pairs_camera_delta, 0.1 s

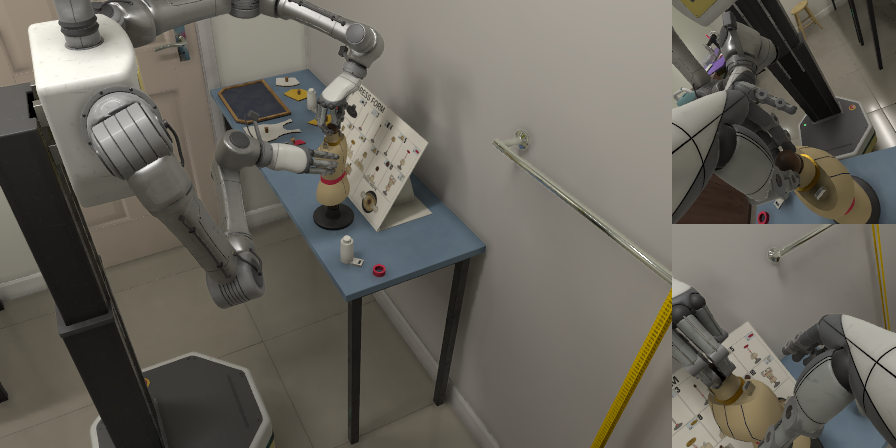R -58 -182 1525, 41 -11 91, 88 29 -37, 102, tips 9 -8 134, 25 110 136, 7 111 135, -11 111 132. L -9 -261 1567, 1 77 64, 74 -43 51, 18, tips 16 -33 134, 25 -68 135, 6 -67 134, -11 -46 60. Base. Camera 1916, -1 -77 -64

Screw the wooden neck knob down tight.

R: position x=+1 y=+0 z=+0 grip=+1 thumb thumb_x=+0 thumb_y=+1 thumb_z=+0 index index_x=+0 index_y=+1 index_z=+0 middle middle_x=+0 middle_y=+0 middle_z=+0 ring ring_x=+0 ring_y=-1 ring_z=+0 | L: position x=+1 y=+4 z=+3 rotation rx=+0.3 ry=+3.6 rz=+2.8 grip=-15 thumb thumb_x=-6 thumb_y=-40 thumb_z=-19 index index_x=-4 index_y=+24 index_z=-10 middle middle_x=+0 middle_y=+15 middle_z=-7 ring ring_x=+0 ring_y=+0 ring_z=+0 | base forward=+0 left=+0 turn_left=+0.0
